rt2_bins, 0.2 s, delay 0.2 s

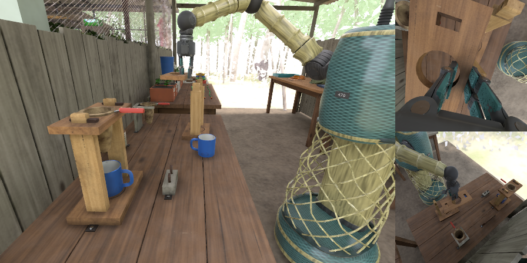R 793 -413 1097, 2 0 -100, -85 52 -2, 24. Base. Camera 1170 537 1187, -40 -84 -36, -91 42 2

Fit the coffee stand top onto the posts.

0 93 127 127 128 128 128 224 128 128 128
